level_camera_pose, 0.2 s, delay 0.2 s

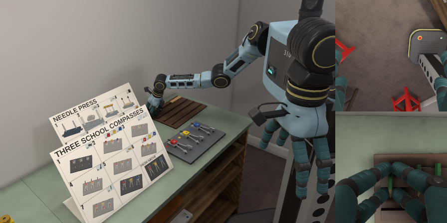R -124 783 1339, -29 93 24, 64 0 77, 0, tips 19 -6 131, 19 8 131, -19 8 132, -19 -10 132. L 209 346 386, 0 100 0, -17 0 99, 112, tips 19 66 131, 19 -66 131, -19 -66 131, -19 66 131. Base. Camera 814, -2 51 86, 100 5 0
R469696585471593524564500577000t500500500i500500500m500500500r500500500 L552587347500600500483500599112t500500500i500500500m500500500r500500500 B500500500

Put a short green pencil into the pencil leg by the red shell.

R470690584472593524564500577000t500502499i500496498m500496498r500506498 L552586347500600500483500599112
